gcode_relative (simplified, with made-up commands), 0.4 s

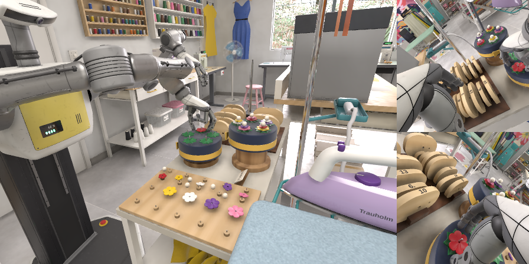R 515 316 122, 0 0 -100, 98 22 0, 49, tips 13 18 134, 26 83 135, 7 83 135, -11 45 67. L 402 502 270, 0 0 -100, -100 0 0, 104, tips 9 10 133, 25 -112 135, 6 -113 135, -11 -113 131. Base. Camera 831 -468 452, -36 85 -38, 93 37 -5

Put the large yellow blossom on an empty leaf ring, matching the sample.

T1 G91 G1 X0.3 Y-5.6 Z14.0 A-0.1 B0.1 C-0.5 S49.5
T1 M100 (ring) 0.0 -1.3 1.3
